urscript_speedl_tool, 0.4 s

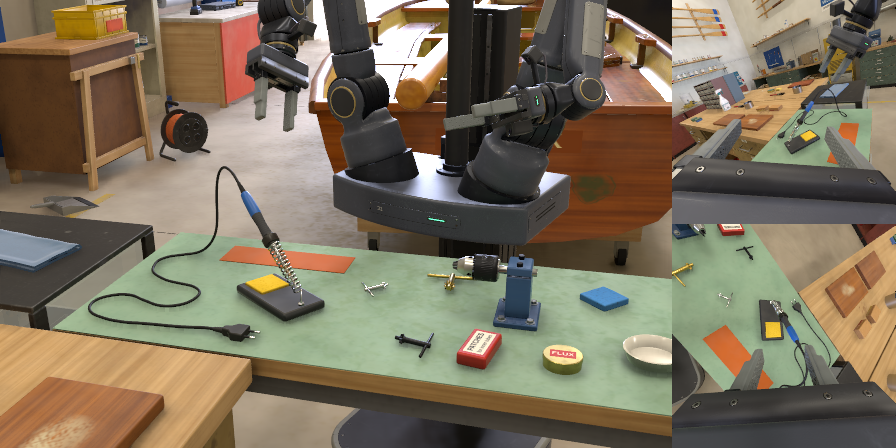R -115 316 1384, -5 78 -63, -71 -47 -52, 53. L 210 308 1321, -95 7 -30, -26 38 89, 110. Camera 596, -1 35 94, 100 2 0

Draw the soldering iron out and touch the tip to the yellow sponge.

speedl(in_tool([0.027, 0.023, 0.089, 0.03, -0.38, -0.46]), a=5) # right
rq_move(132) # right
speedl(in_tool([-0.001, -0.001, -0.001, 0.00, 0.00, 0.00]), a=5) # left
rq_move(0) # left
